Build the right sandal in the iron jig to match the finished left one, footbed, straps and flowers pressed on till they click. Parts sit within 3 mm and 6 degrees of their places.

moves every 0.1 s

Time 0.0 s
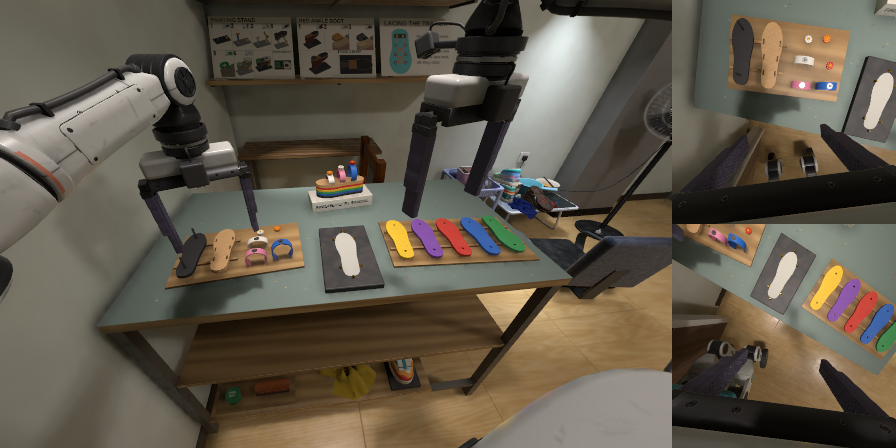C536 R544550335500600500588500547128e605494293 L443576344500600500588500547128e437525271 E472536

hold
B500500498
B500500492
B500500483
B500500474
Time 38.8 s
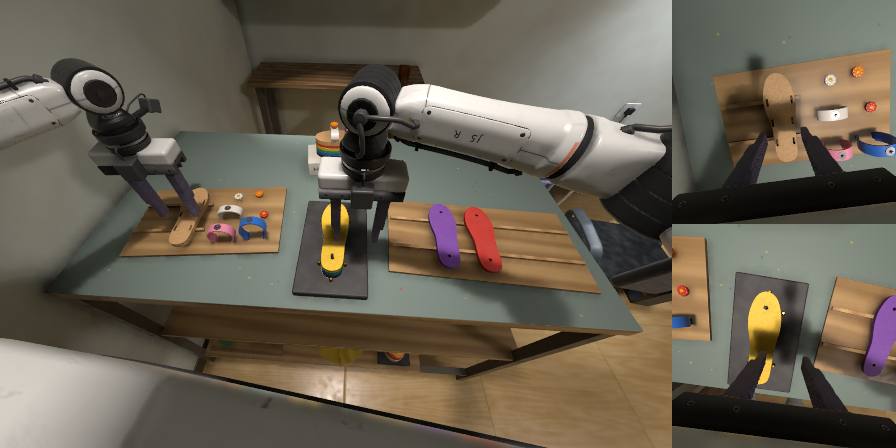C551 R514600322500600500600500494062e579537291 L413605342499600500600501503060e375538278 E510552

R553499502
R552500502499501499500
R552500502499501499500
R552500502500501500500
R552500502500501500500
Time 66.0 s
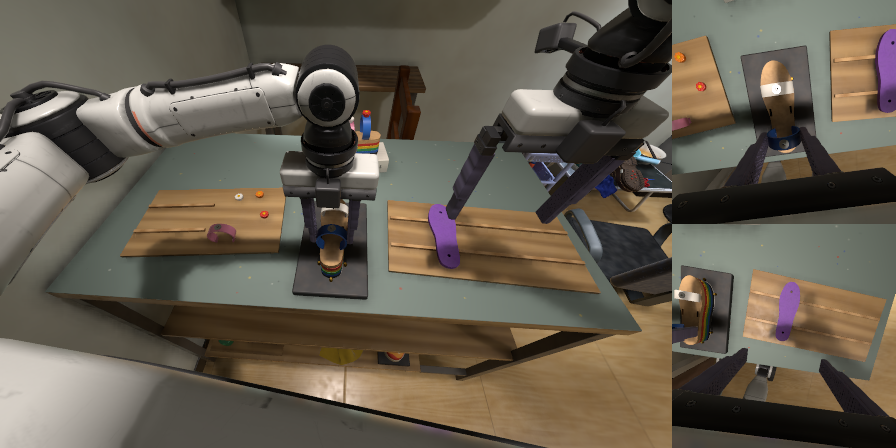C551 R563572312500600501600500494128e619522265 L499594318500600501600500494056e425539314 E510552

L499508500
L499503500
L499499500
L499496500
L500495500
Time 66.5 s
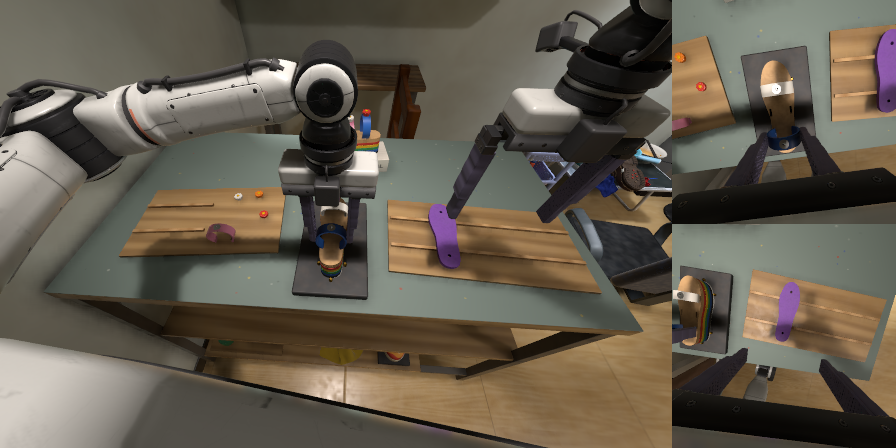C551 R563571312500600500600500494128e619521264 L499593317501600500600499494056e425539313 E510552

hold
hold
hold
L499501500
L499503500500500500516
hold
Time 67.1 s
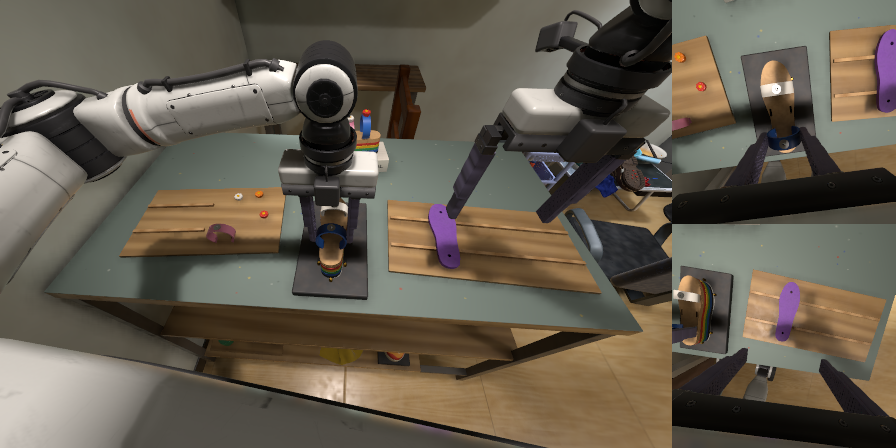C551 R563572312500600500600500494128e619521265 L499594318501600500600499494056e424539313 E510552

L500501500
hold
hold
hold
L500498500
L500486500
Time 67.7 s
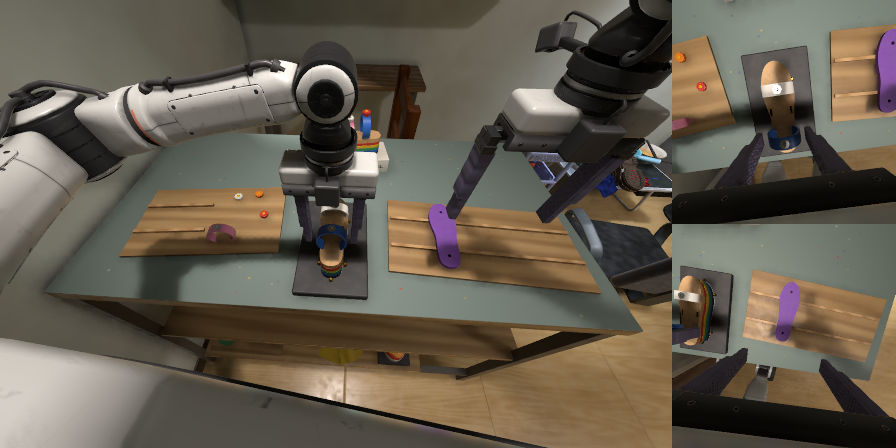C551 R563572312500600500600500494128e619521265 L499593318500600500600500494072e425539313 E510552

L498474500e500478501
L490468502e492470498
L479469505500499500504e481470494
L464480508500498500500e467482489
L452492511500498500500
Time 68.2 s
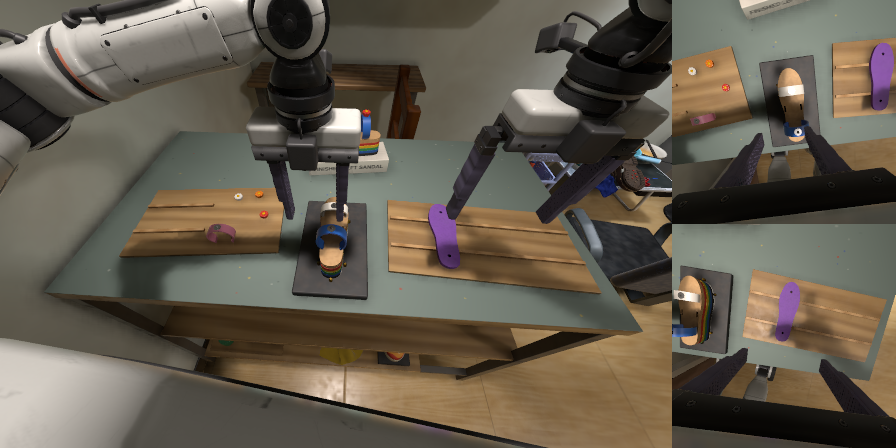C551 R563572312500600500600500494128e619522265 L489579320500600501600500495072e416527311 E510552

L446498512499498500500
L445500512499497501500
L446500512
L446500512500498501500
L446501512500497501500
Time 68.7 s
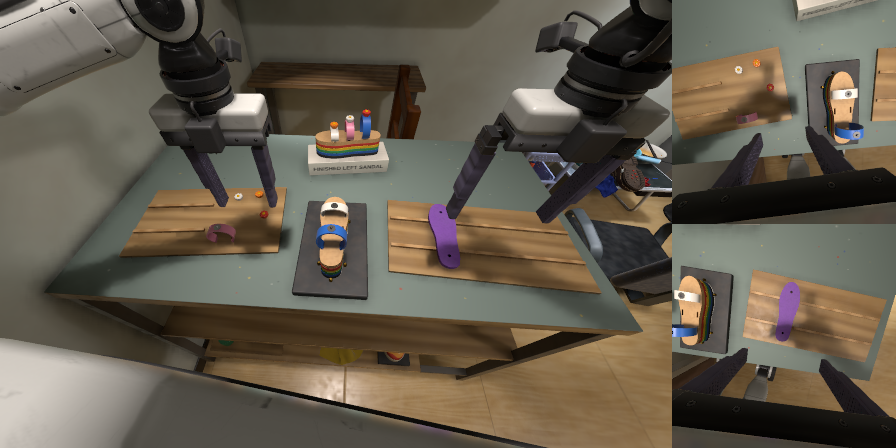C551 R563572312500600500600500494128e619522265 L459578326500600500600500499076e392530298 E510552

L448503511500497501500
L455512510500498501500
L465522508
L479531505500499501500e489507486
L491534502e493506491
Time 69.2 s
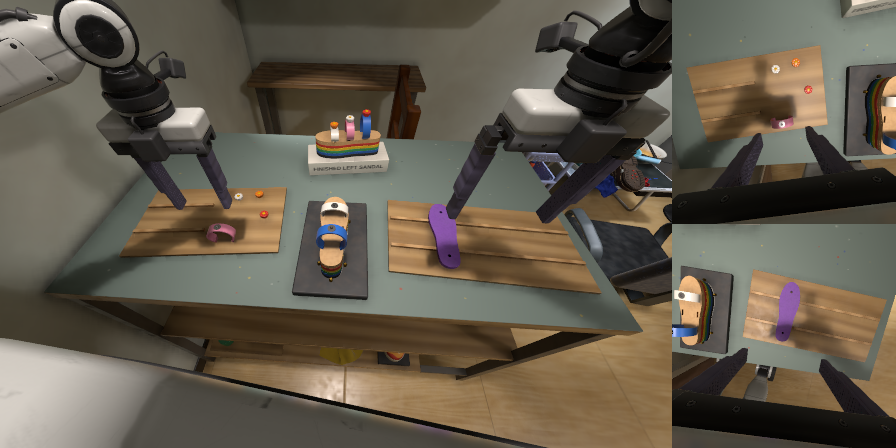C551 R563572312500600500600500494128e619522265 L438587331500600500600500503076e380533286 E510552

L497531501
L499525500
L500514500
hold
L500500500
hold
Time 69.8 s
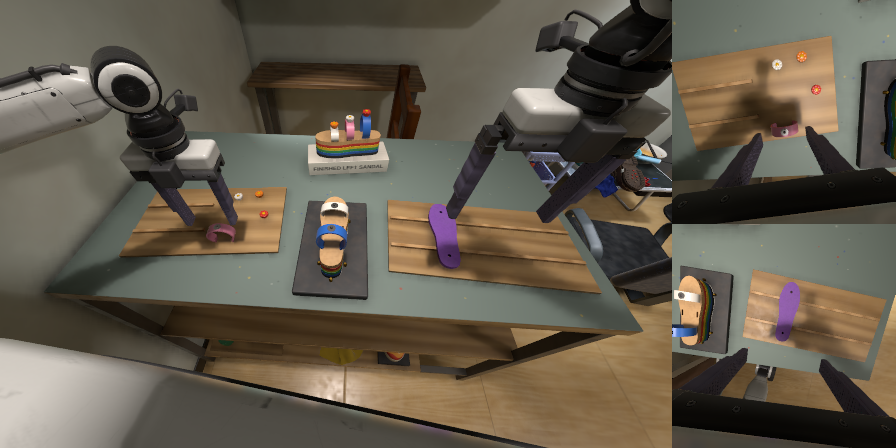C551 R563571312500600500600500494128e619521265 L437598331499600500600501503076e379536285 E510552

L500502500
L501510500
L501519500
L501523500
L500521500501500499500
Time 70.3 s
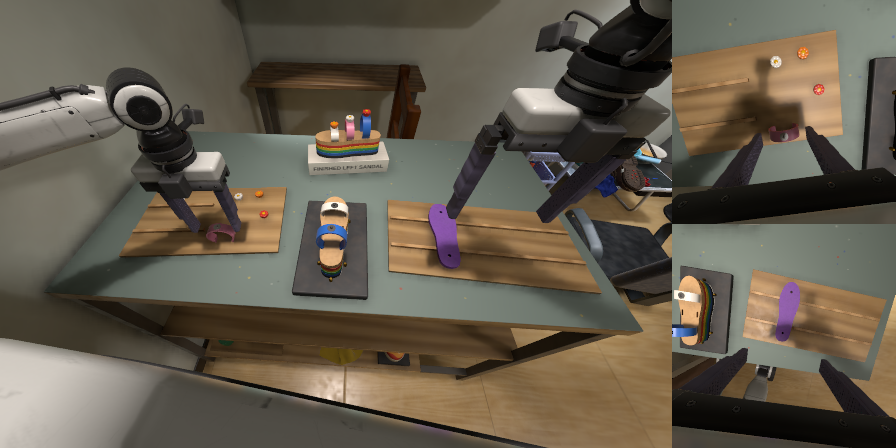C551 R563571312500600500600500494128e619521265 L437605331499600500600501503076e379538285 E510552

L500517500
L500513500500500500460
L500507500500500500460
L500502500500500500460
hold
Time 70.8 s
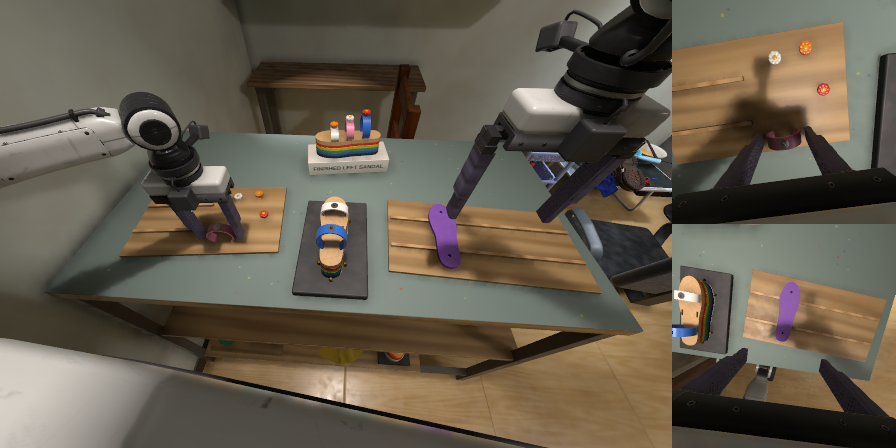C551 R563571312500600500600500494128e619521265 L437611331500600500600500503062e379540284 E510552

L500500500500500500460
L500500500500500500490
L500498500500500500490
L500486500500500500490
L503472500
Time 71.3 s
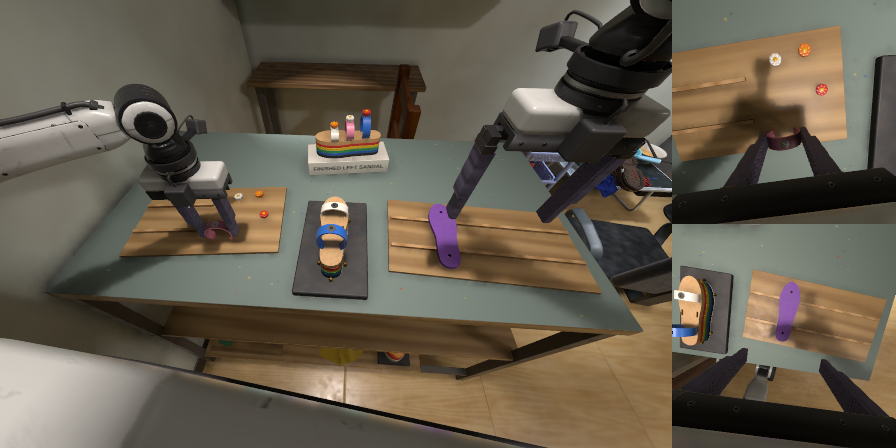C551 R563571312500600500600500494128e619521265 L437607331500600501600500503057e379539284 E510552

L515467499
L529470498499501500500
L542480498499502501500e524493528
L553490498500502500500e533495533
L558495497500502500500e537497533
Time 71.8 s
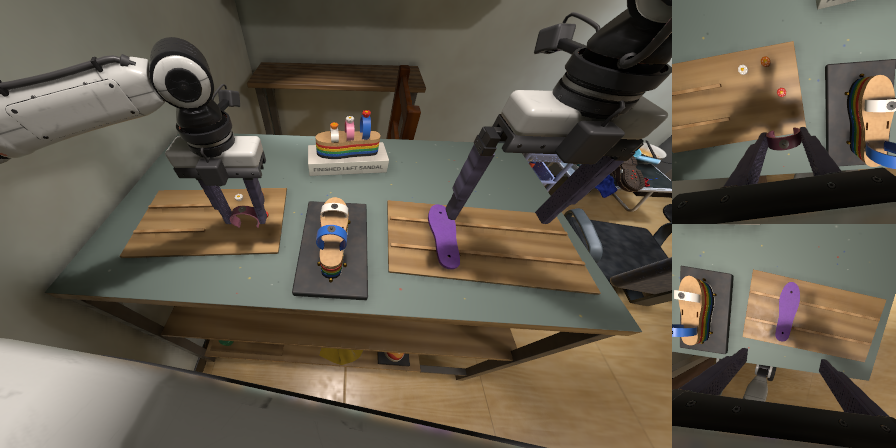C551 R563572312500600500600500494128e619522265 L459596330500600500600500500057e389536296 E510552

L558495496500503500500
L557495497500503499500
L557495497500502499500
L556495497500502499500
L553496498501503499500
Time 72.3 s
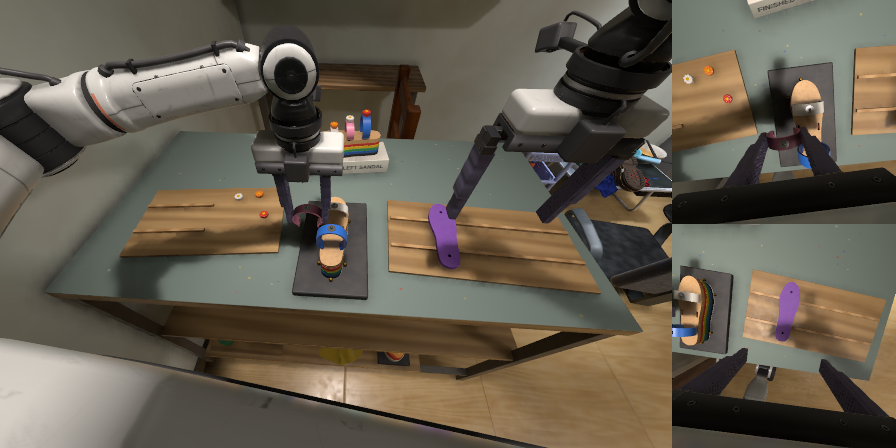C551 R563572312500600500600500494128e619521265 L487593328499600499600501496057e415535311 E510552

L540500498e534496510
L525504498
L511504500500501499500
L503502500
hold
hold
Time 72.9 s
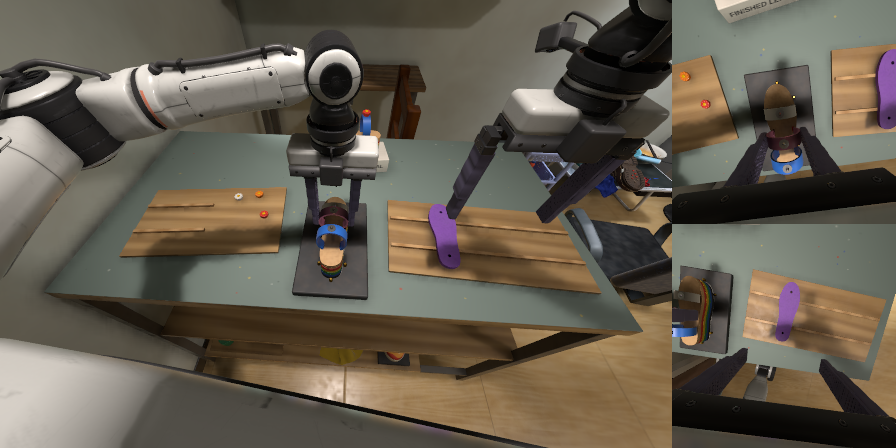C551 R563572312500600500600500494128e619521265 L500594328500600500600500494057e426534314 E510552

L499502500
L498505500
L499506500
L500507500
L500508500
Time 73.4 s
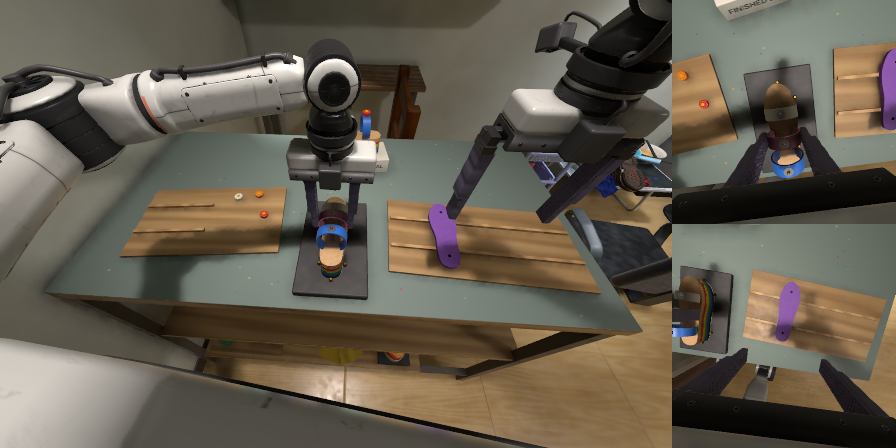C551 R563572312500600500600500494128e619522265 L499596328500600500600500494057e426536314 E510552

L500510500
L500511500
L500514500
L499515500
L499513500
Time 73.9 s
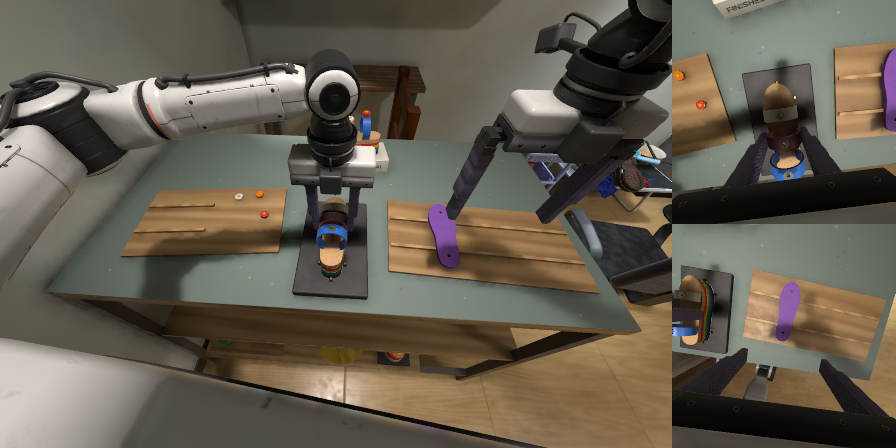C551 R563572312500600501600500494128e619522265 L500598328500600501600500494057e426537314 E510552

L499508500
L499503500
L499499500
L499496500
L499495500
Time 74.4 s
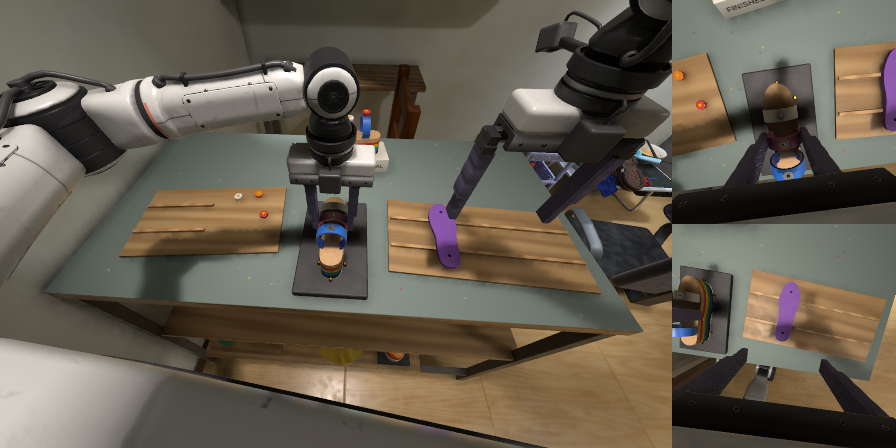C551 R563572312500600500600500494128e619521264 L499597328500600500600500494057e426537314 E510552

hold
hold
hold
L500501500
L500503500500500501516
hold
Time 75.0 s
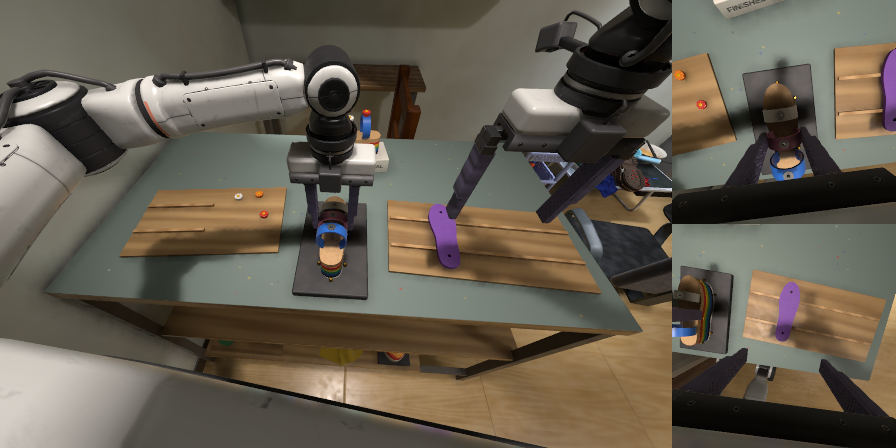C551 R563572312500600500600500494128e619521265 L500597328500600500600500494057e426537314 E510552

L499501500
hold
L500498500
L500486500
L499473501
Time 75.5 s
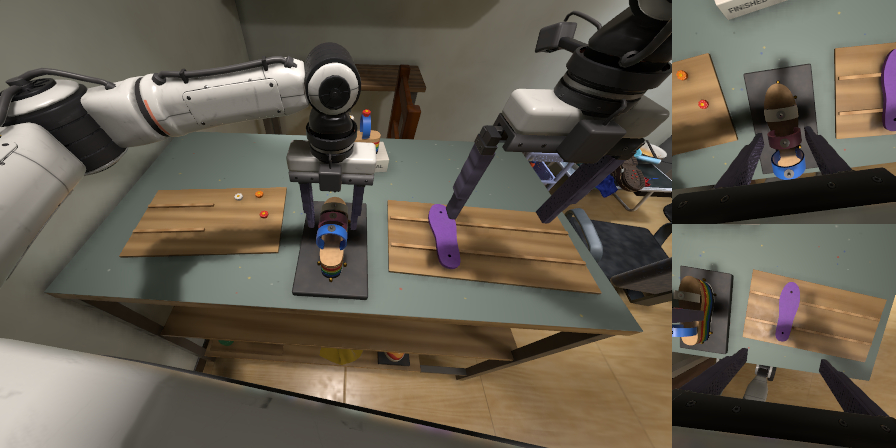C551 R563572312500600500600500494128e619521265 L499595328500600500600500494073e426536314 E510552

L491468507500502500500
L480470515500504500466
L468481526500505500500
L459493533500506500500e472496492
L455500535500507500500e472498491
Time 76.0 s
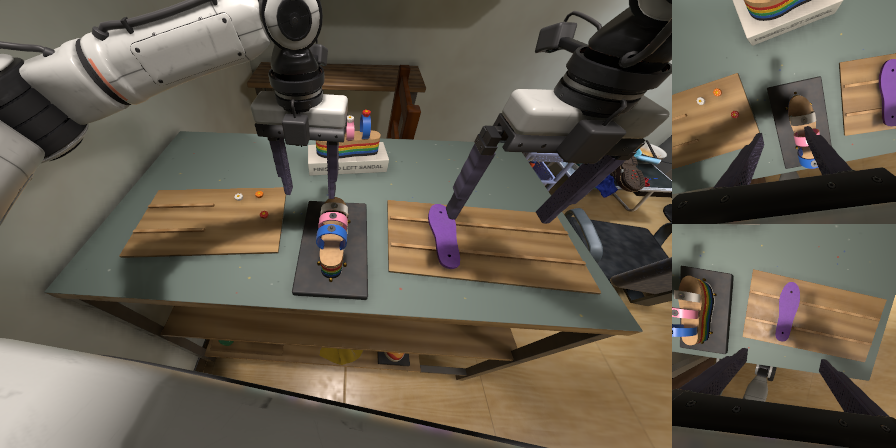C551 R563572312500600500600500494128e619522265 L486583338500600500599500486070e417530312 E510552

L455500535500508501500e478499492
L456500535500508501500e481500492
L456500536500508501500
L456502536501508501500
L458507533501507500500
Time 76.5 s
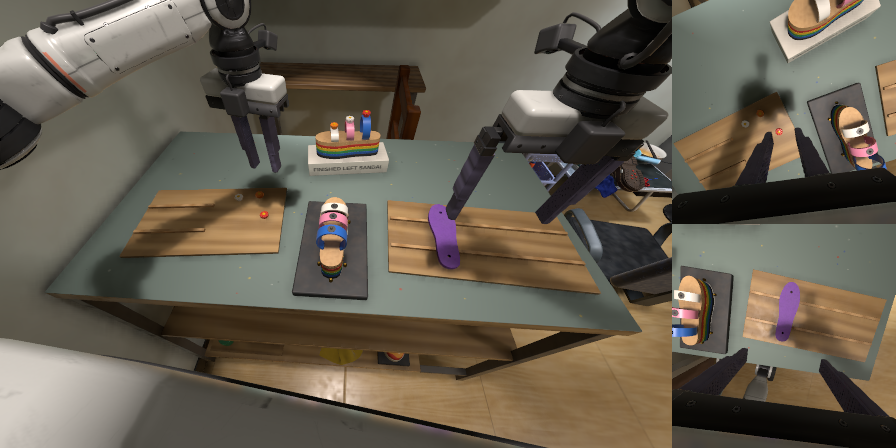C551 R563572312500600500600500494128e619522265 L461583358500600500596500471039e408531308 E510552

L467518525501505500500
L478528518501504501500
L489535510
L497537504
L499533501e498510499
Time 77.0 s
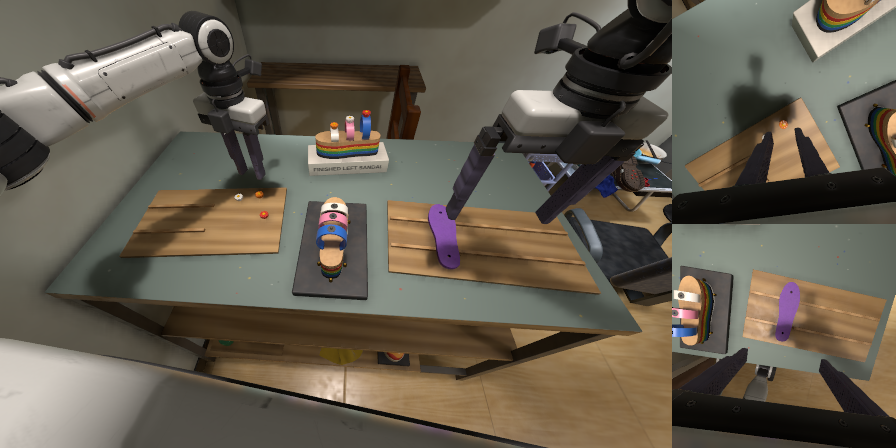C551 R563572312500600500600500494128e619522265 L450599367500600500594500465039e406537307 E510552

L500526500
L500514500
hold
hold
hold
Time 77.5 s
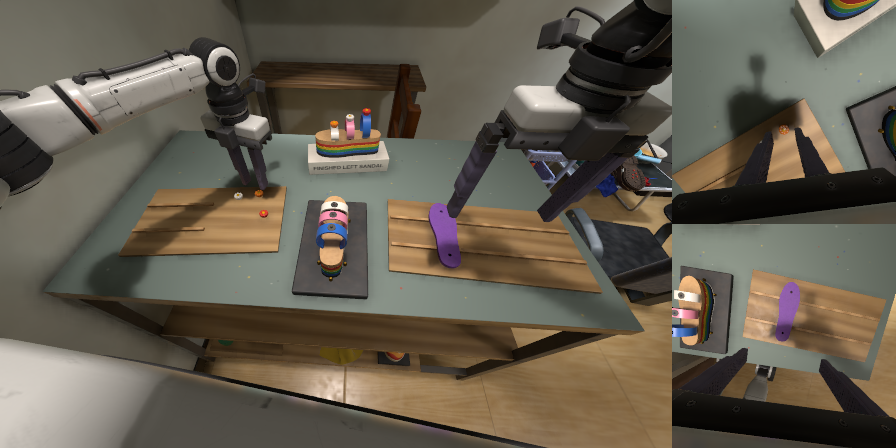C551 R563571312500600500600500494128e619521265 L450605367499600500594501465039e405538307 E510552

L500508500
L500515500
L500517500499500499500
L500514501
L500512500
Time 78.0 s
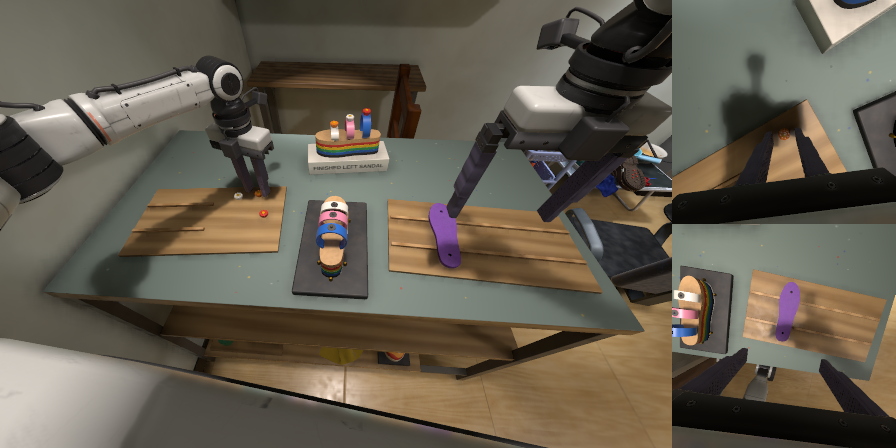C551 R563571312500600500600500494128e619521265 L450612367500600499594499465039e406541307 E510552

L501510500
L501505500
hold
L499500500500500500461
hold
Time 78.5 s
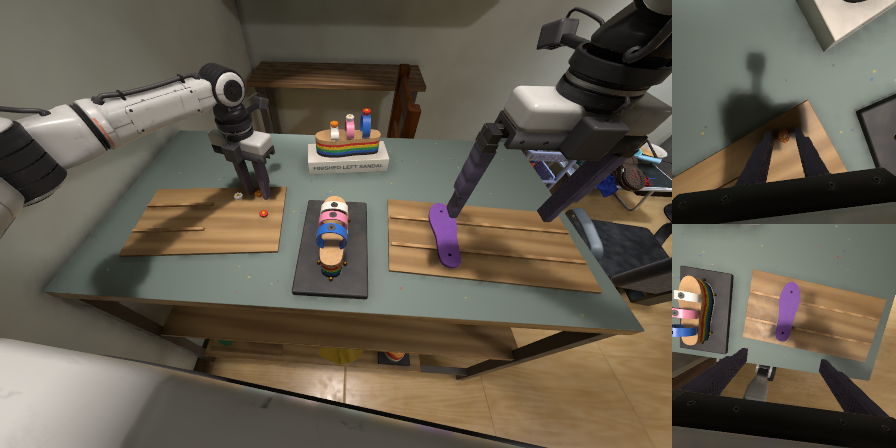C551 R563571312500600500600500494128e619521265 L450614367500600499594500465039e406543307 E510552

L500500500
hold
hold
hold
L500498500
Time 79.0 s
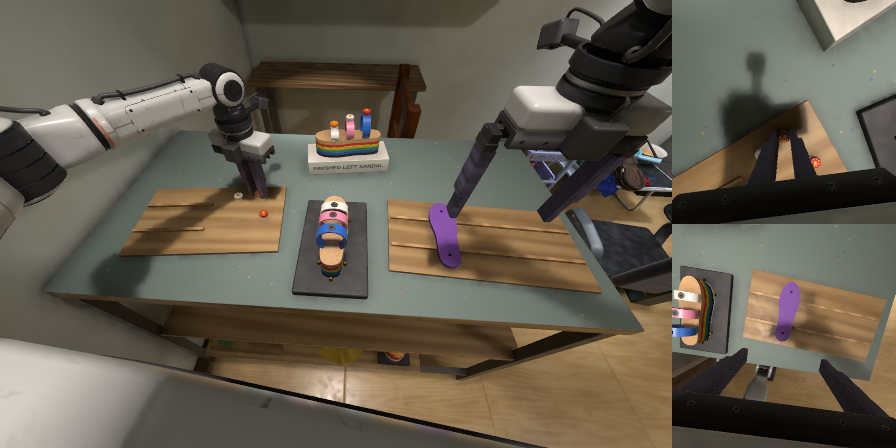C551 R563571312500600500600500494128e619521265 L450614367500600499594500465020e406543307 E510552

L500488500
L500476500
L503467499500499500500
L507463496
L517466490500497500500
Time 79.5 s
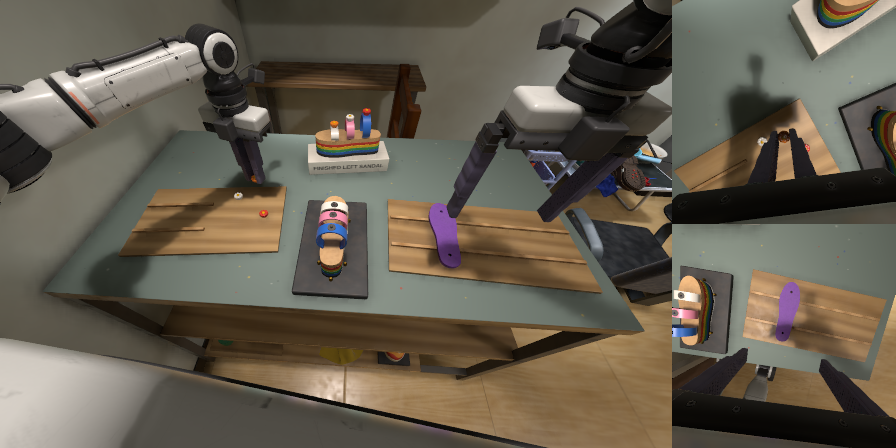C551 R563571312500600500600500494128e619521265 L453598366500600500594500467020e406537307 E510552

L527473484500495500500e506485504
L536482479499494501500
L542490476499493500500
L544494474500493500500
L545494474500493500500
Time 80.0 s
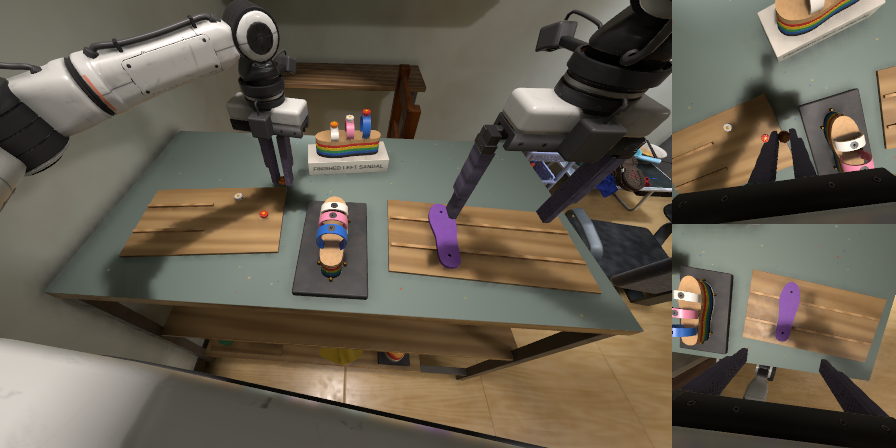C551 R563571312500600500600500494128e619521265 L474591353499600500598501479020e412534310 E510552

L545493474499493499500
L544494474499493499500
L542495476500493500500e527494507
L539495478500494500500
L529500483500496499500
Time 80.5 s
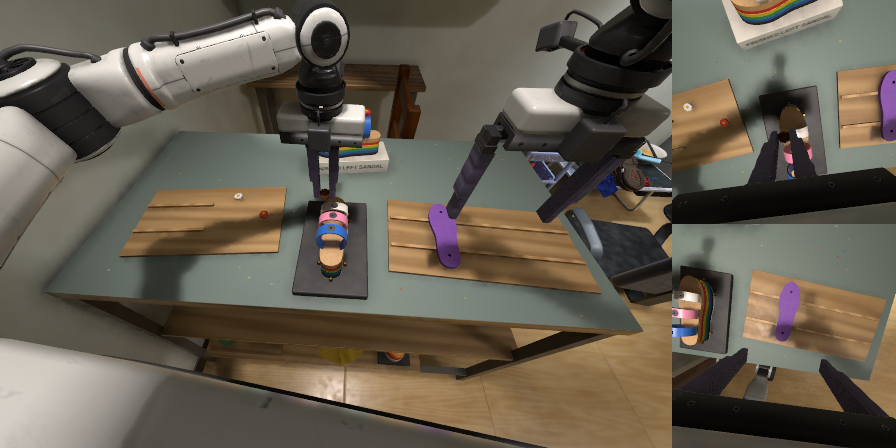C551 R563571312500600500600500494128e619521265 L497588340499600500600501491020e426532314 E510552

L518504490500497499500
L508504495
hold
hold
hold
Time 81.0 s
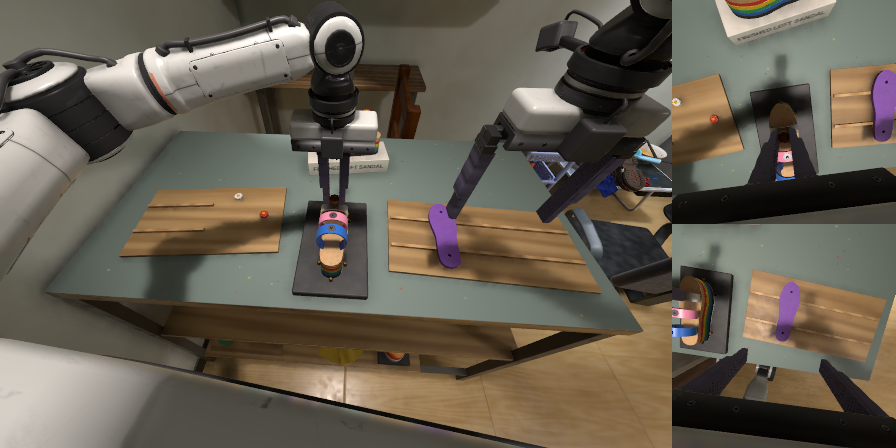C551 R563571312500600500600500494128e619521265 L500589338500600500600500494020e430533314 E510552

L500503501
L500505501
L500506500
L500506500
L500507500
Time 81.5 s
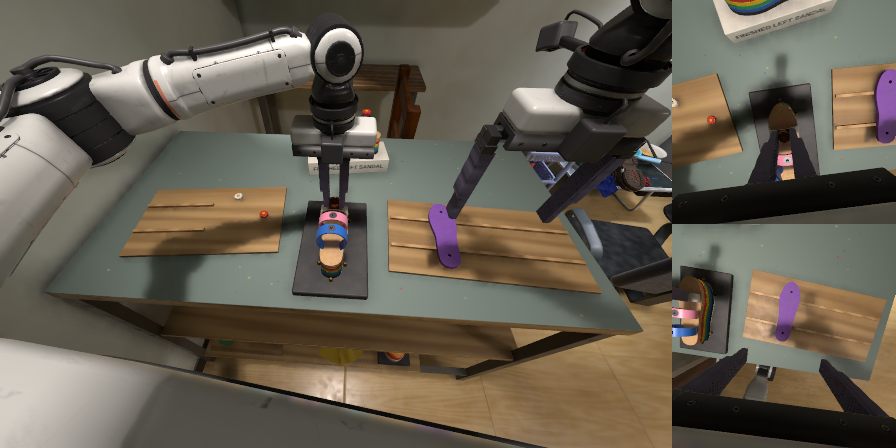C551 R563571312500600500600500494128e619521265 L500592338500600500600500493020e429534314 E510552

L500507501
L500510500
L500513500
hold
hold
L500508501
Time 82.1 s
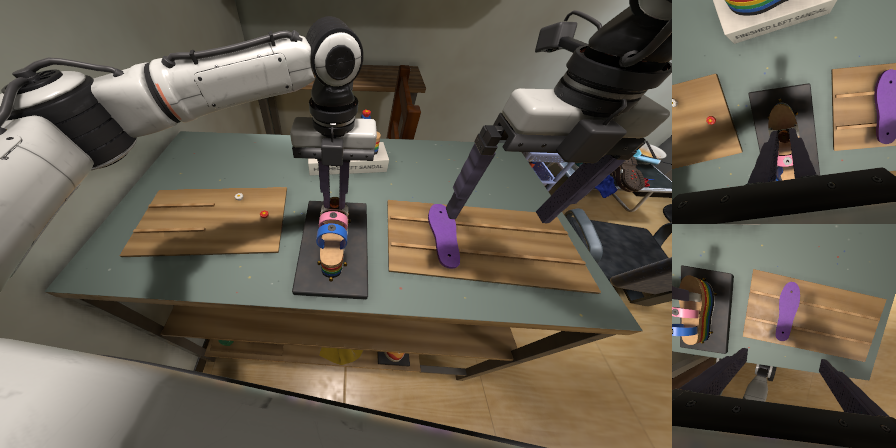C551 R563571312500600501600500494128e619522265 L500593338500600500600500493020e429535315 E510552

L500504501
L500500501
L500497501
hold
L500497500
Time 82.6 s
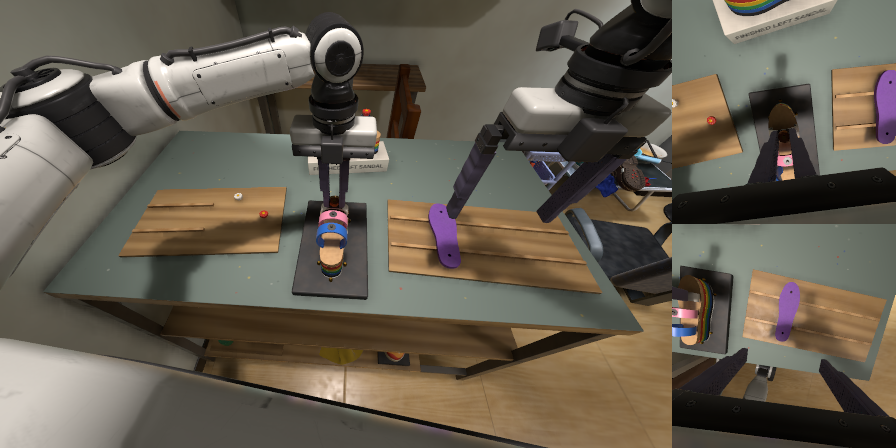C551 R563571312500600500600500494128e619521265 L500592338500600500600500493020e429534314 E510552

hold
hold
L500501500
L500502500500500500516
hold
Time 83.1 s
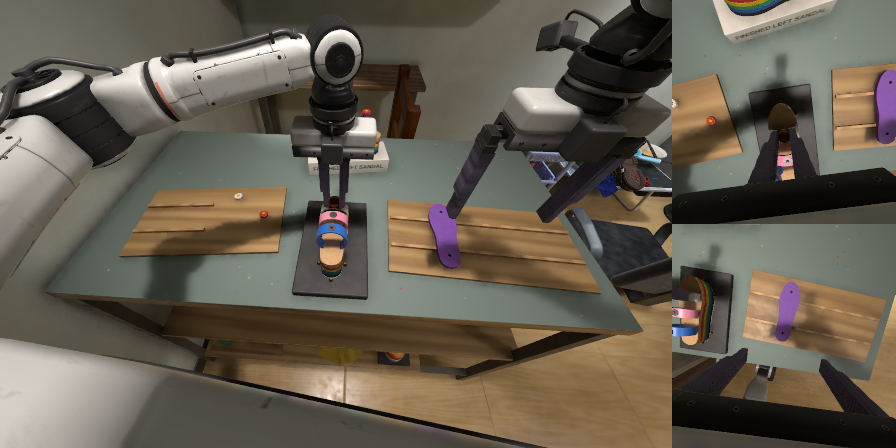C551 R563571312500600500600500494128e619521265 L500592338500600500600500493020e429534314 E510552

hold
hold
hold
hold
L499499500
L497489501500499501500
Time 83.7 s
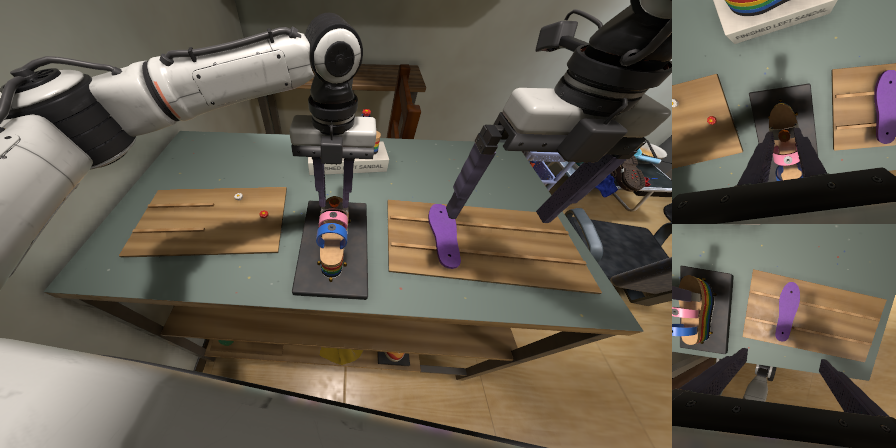C551 R563571312500600500600500494128e619521265 L500592338500600500600500494036e429534314 E510552

L492479503500498500503
L476483510500496500500
L459493517499493500500e471496494
L452498520499492500500e466496491
L451499520500492500500
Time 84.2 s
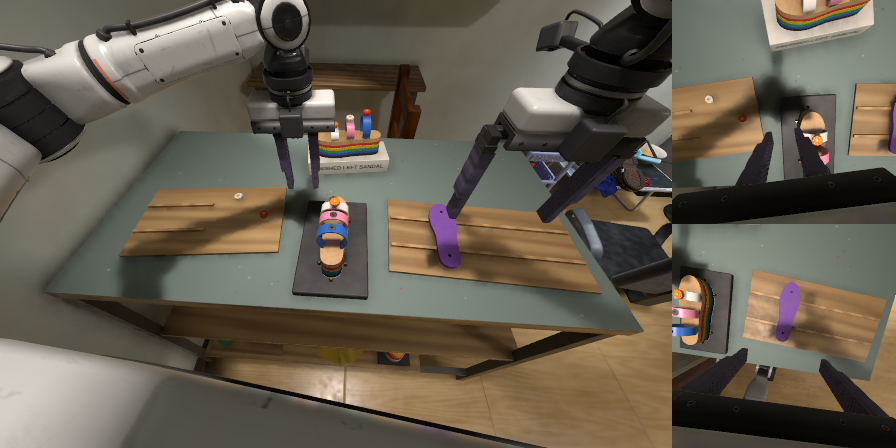C551 R563571312500600500600500494128e619521265 L482585346500600500600500505039e418530312 E510552

L451500520500491501500
L451500520500491501500
L451501520500492501500
L451500521500492500500
L451501521500491500500
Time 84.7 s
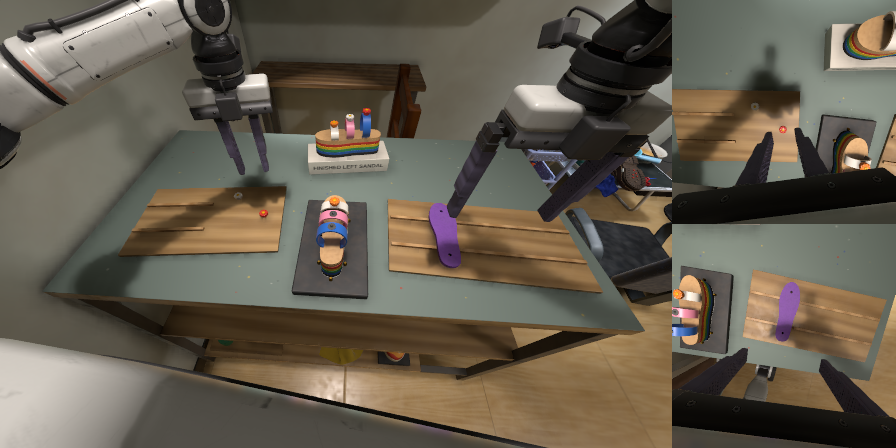C551 R563571312500600500600500494128e619521265 L454585357500600499598500521039e403531306 E510552

L452504520500492501500e483498489
L461513516501493501500
L471523512501495501500
L482531507500497501500
L493534503
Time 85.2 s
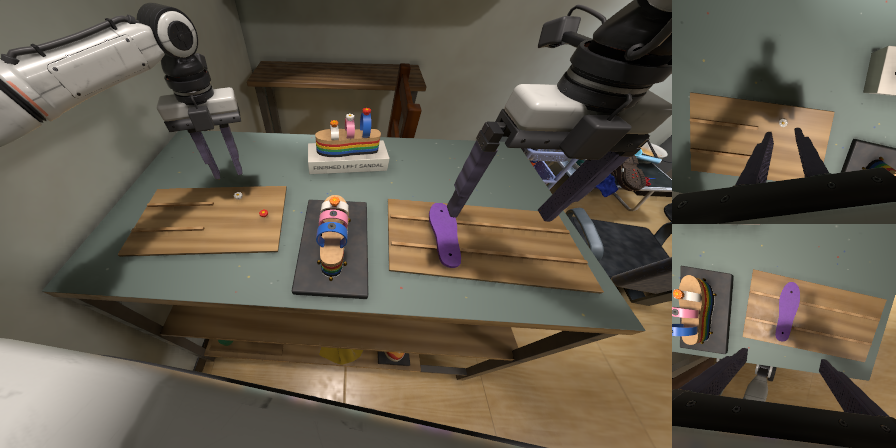C551 R563570312500600500600500494128e619521265 L438596364500600499595501531039e397534302 E510552

L498531501
L499524500
L500513500
hold
hold
hold
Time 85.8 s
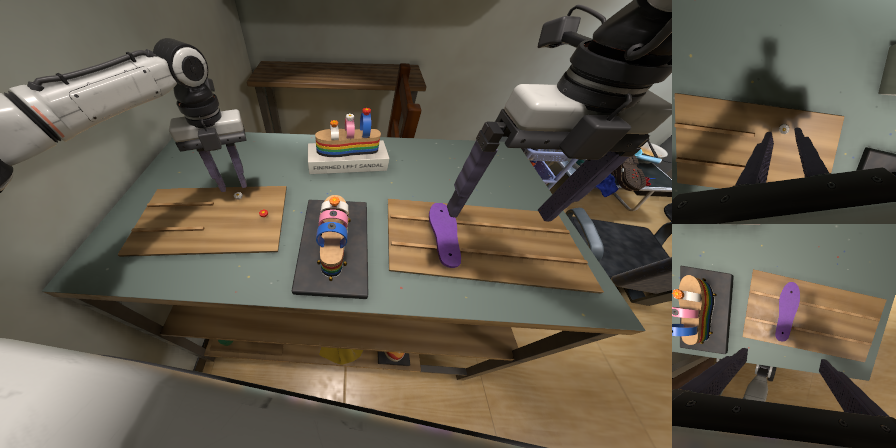C551 R563570312500600500600500494128e619521265 L437604364499600499595501531039e397539302 E510552

L500508501
L500516501501500499500
L500517501
L500513501
L501511500500501500500
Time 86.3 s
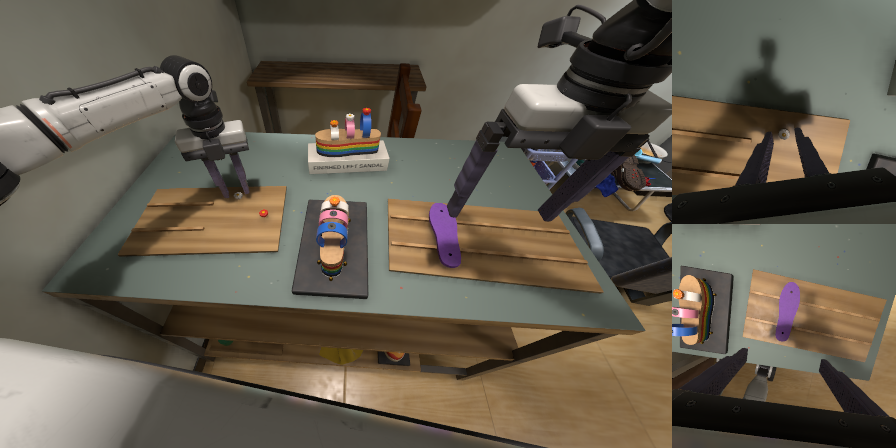C551 R563570312500600500600500494128e619521265 L437611365500600500595500531039e397541301 E510552

L500510500
L500506500
hold
hold
L500500500500500500461
hold
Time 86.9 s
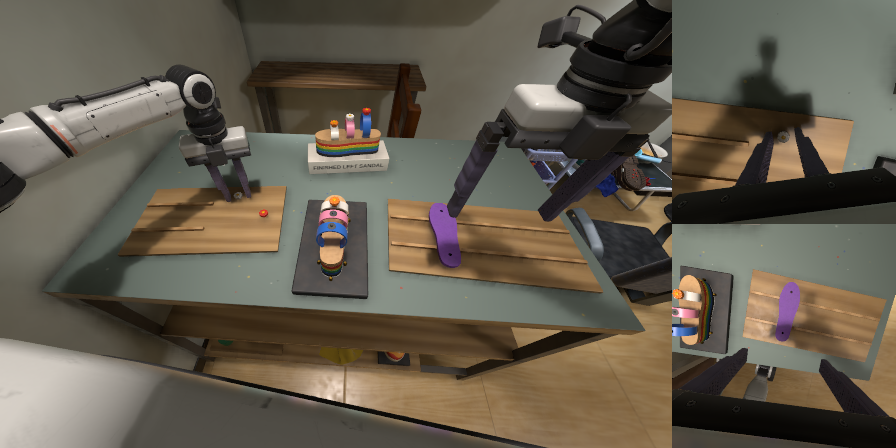C551 R563570312500600500600500494128e619521265 L437614365500600500595500530039e397543301 E510552

hold
hold
hold
hold
L500498500
L500487500
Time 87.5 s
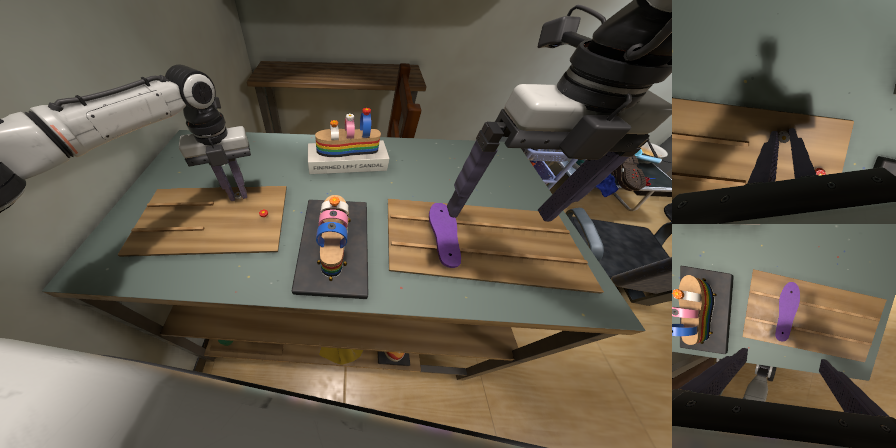C551 R563570312500600500600500494128e619521265 L437614365500600500595500530020e397543301 E510552

L500475500
L500466500
L500462500
L503461498e501482502
L508462495500501500500
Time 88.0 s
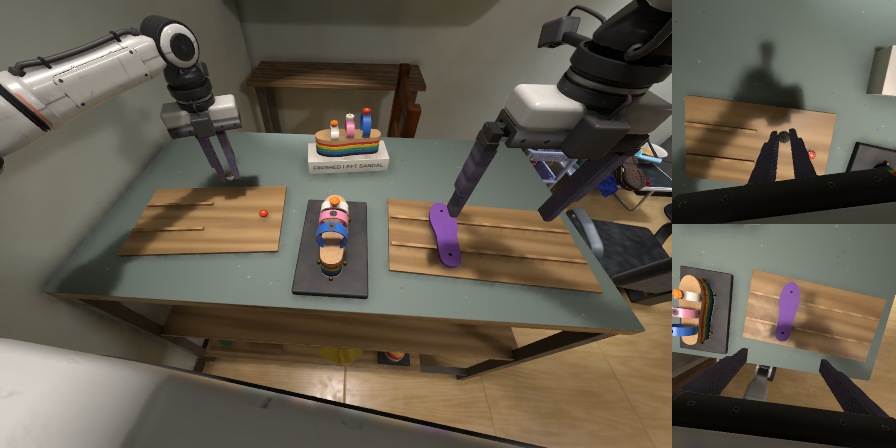C551 R563570312500600500600500494128e619521265 L438595364500600500595500530020e397535301 E510552

L519468489500503500500
L530476482499505500500
L539487477499507500500
L544495475500508500500
L546499473500508500500
